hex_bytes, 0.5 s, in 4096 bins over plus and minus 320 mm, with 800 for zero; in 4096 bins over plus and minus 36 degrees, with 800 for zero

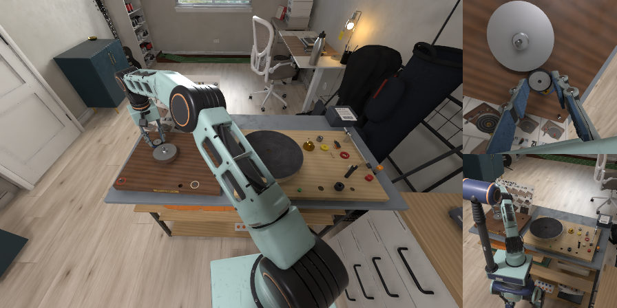R -337 537 573, -5 100 7, -84 0 -55, 43. Base. Camera 640, 0 74 67, 100 0 0

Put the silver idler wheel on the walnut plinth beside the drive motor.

804801848800800800C2C800800800
